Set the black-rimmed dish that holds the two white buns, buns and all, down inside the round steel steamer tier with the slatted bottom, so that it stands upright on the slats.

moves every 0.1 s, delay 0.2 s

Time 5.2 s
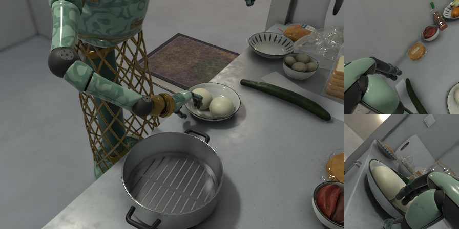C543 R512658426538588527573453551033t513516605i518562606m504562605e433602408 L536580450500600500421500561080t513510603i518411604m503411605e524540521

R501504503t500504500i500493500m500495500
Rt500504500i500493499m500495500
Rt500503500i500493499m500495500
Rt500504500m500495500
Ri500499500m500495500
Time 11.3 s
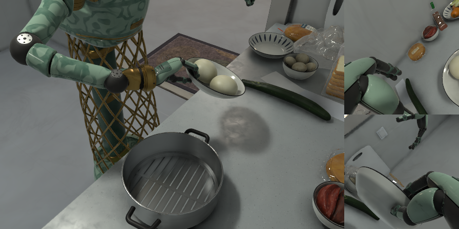C543 R508620413567570524566429524000t514537603i518550605m503549604e415592407 L536580450500600500421500561080t513510603i518411604m503411605e524540521

R477499462500519499500
R476501462500518499500
R476501462500518499500
R476500462499519499500
R477500463499519499500
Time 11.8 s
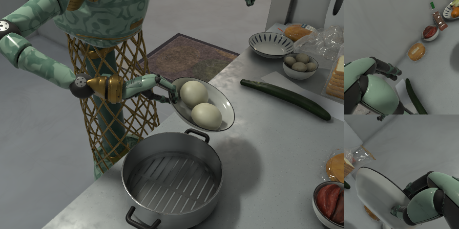C543 R495619390571570500570429499000t514537603i518550605m503549604e402587411 L537580450500600500421500561080t513510603i518411604m503411605e524540521

R480501467500516499500
R483500473500514499500
R487499480499511499500
R491499487499507499500
R495499495499504499500
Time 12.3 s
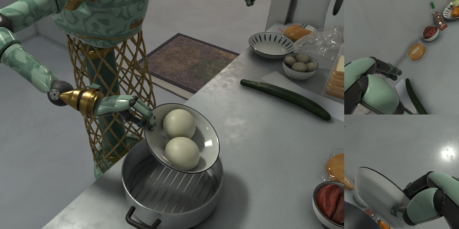C543 R484620370568570478566429478000t514537603i518550605m503549604e398583413 L536580450500600500421500561080t513510603i518411604m503411605e524540522

hold
hold
hold
hold
R500498503
R500498504
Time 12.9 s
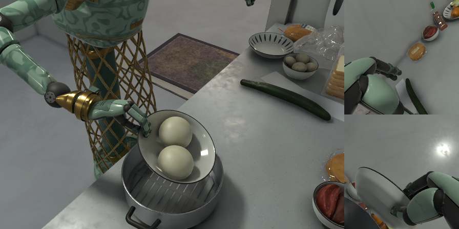C543 R482620367567570474565429475000t514537603i518550605m503549604e398583413 L537580450500600500421500561080t513510603i518411604m503411605e524540522

R500498504
hold
hold
R500507502500500500500
R501517502501500502500
R502526502501500504500
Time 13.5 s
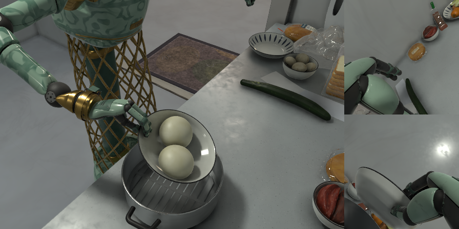C543 R483620367567570474565429475000t514537603i518550605m503549604e398583413 L536580450500600500421500561080t513510603i518411604m503411605e524540522

R503531501501500505500
R503529501501500504500
R503525502501500502500
R503522502501500501500
R503520502500500502500
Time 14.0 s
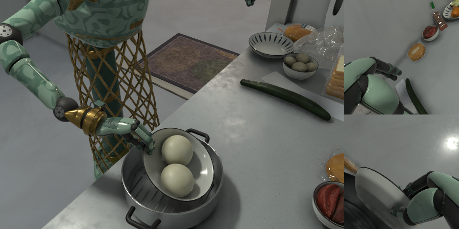C543 R484634367561576477571435473000t514537603i518550605m503549604e403589411 L537580450500600500421500561080t513510603i518411604m503411605e524540522

R502519502501500505500
R501518503503499508500
R501515503504498512500
R500514503505498515500
R499515502506499516500
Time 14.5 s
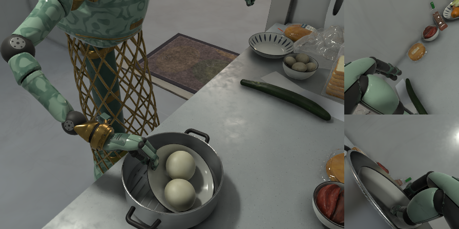C543 R485647366554582480577442472000t514537603i518549605m503550604e409595410 L536580450500600500421500561080t513510603i518411604m503411605e524540522

R499516501506499516500
R499514501505499515500t501516493
R499512501504499513500i500494498m500496499
R499511501503499510500t500518492
R499508501502499507500
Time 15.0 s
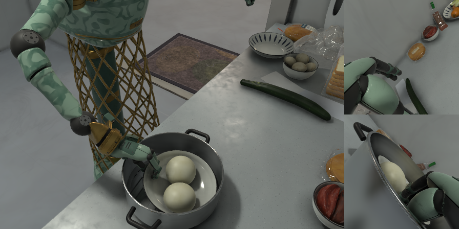C543 R485656367529595491591470470001t515535604i517549605m503549603e418589406 L536580450500600500421500561080t513510603i518411604m503411605e524540521

R499505502501500504500t501517493
Rm500497500
Rt500518493
hold
R500501502502500502500t500514495i500495498
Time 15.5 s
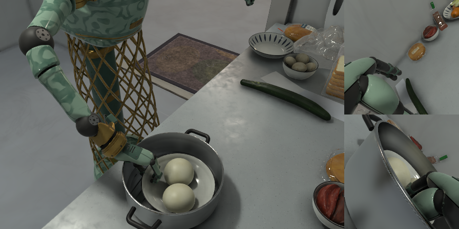C543 R484659367519598493593479471005t514532605i518549605m503550603e423588405 L536580450500600500421500561080t513510603i518411604m503411605e524540521

Rt500505499i500498500m500499500
Rt500499500i500501500m500501500
Rt501498500i500503500m500502500
Rt501498499i500504500m500504500
Rt500497499i500505500m500505500
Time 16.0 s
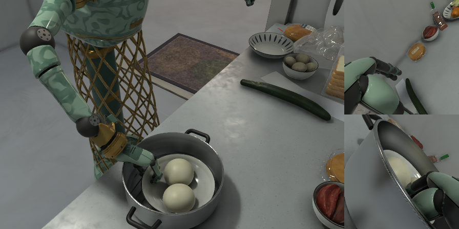C543 R484659367518598494594481471007t513530605i518549605m503551603e423587405 L536580450500600500421500561080t513510603i518411604m503411605e524540521

R499499503t499485499i500512500m500513501
Rt499486500
Rt499490500m501506501
Rm501501501
hold
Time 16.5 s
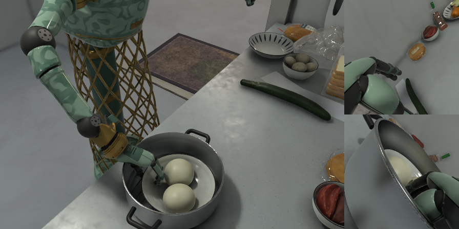C543 R484660367518598495594481470030t513519605i518560605m503562604e423587405 L537580450500600500421500561080t513510603i518411604m503411605e524540521

hold
R499498502t500499500
R498495503
R498491503t500499500
R497485503
R497479503
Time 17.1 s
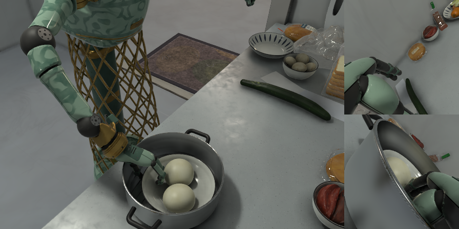C543 R484659367518598495594482470035t513516605i518563605m503563605e423586405 L537580450500600500421500561080t513510603i518411604m503411605e524540521

R497474503t500498500
R498469503
R497464503t500499500
R495462503t500501500
R487462506t500501500
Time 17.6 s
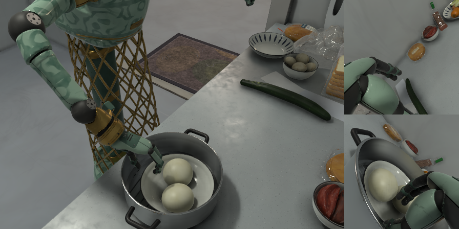C543 R483647367518598495594481470036t513515605i518563605m503563605e419577405 L536580450500600500421500561080t513510603i518411604m503411605e524540521

R479464509
R476469509
R477475509
R481481508
R485486507
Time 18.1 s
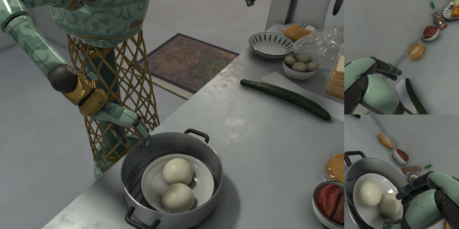C543 R475628370518598495594481470035t513515605i518563605m503563605e410563410 L537580450500600500421500561080t513510603i518411604m503411605e524540521

R492492505
hold
hold
hold
hold
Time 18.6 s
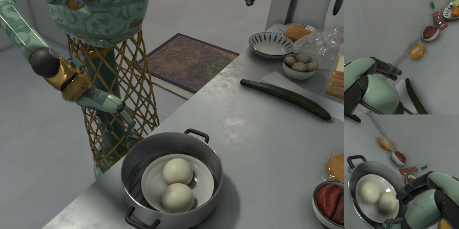C543 R469622372518598495594481470035t513515605i518563605m503563605e405559414 L536580450500600500421500561080t513510603i518411604m503411605e524540521

hold
R498499502
hold
R499499502
hold
